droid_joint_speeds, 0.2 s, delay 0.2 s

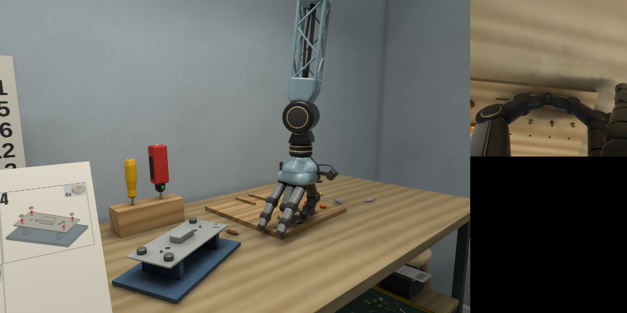R joints 39 72 4 104 -38 6 -69, 525 -324 24, 0 0 -100, 34 94 0, 11, tips 0 -19 158, 30 121 160, 0 15 160, -30 120 161. Torso joints 800. Camera 296 537 349, 43 -89 -17, -90 -43 -2

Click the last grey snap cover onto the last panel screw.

[0.01, -0.09, 0.02, 0.08, 0.00, 0.02, 0.00, 1.00, 0.000, 0.000, 0.000, 0.000, -0.008, 0.005, 0.000, 0.000, 0.000, 0.000, -0.007, 0.004, 0.000]
